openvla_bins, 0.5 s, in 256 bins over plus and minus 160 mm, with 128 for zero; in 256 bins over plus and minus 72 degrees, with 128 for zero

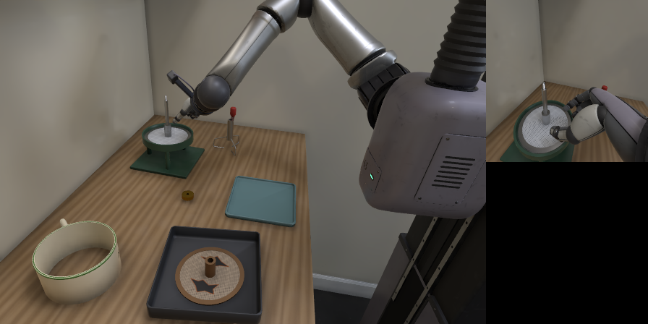R -168 -122 823, -71 47 52, 28 -49 82, 21, tips 13 16 105, 12 63 106, 5 37 62, -8 34 55. Base. Camera 1359, 7 -85 -52

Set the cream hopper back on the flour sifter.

96 176 42 120 110 117 67 128 128 128 128 128 128 128 128 128 128 128 128 128 128 128
